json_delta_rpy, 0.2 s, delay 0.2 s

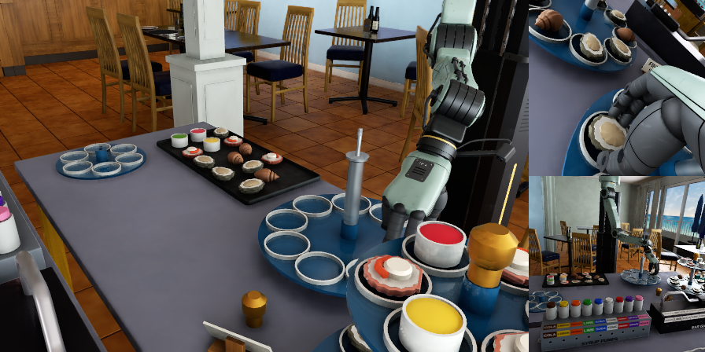R 467 490 75, 0 0 -100, 88 48 0, 48, tips 19 22 149, 31 90 150, 8 87 150, -14 51 67. Base. Camera 903 1034 517, -27 -86 -43, -96 29 1

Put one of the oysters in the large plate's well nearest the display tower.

{"arm": {"position": {"x": 0.0, "y": 0.1, "z": 10.5}, "grip": 0.55, "thumb": {"thumb_x": -0.1, "thumb_y": -7.5, "thumb_z": 0.0}, "index": {"index_x": 0.0, "index_y": 6.9, "index_z": 0.1}, "middle": {"middle_x": 0.0, "middle_y": 8.8, "middle_z": -0.3}, "ring": {"ring_x": 0.0, "ring_y": -2.0, "ring_z": 6.1}}}
